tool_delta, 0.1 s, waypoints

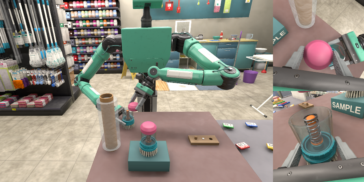R -65 537 828, 81 29 -50, -53 1 -85, 75. L -23 415 791, -55 77 -32, -50 0 87, 65. Camera 573, -1 38 92, 100 3 0

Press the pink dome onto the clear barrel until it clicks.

R500500500500500500495 L507539513499500501490
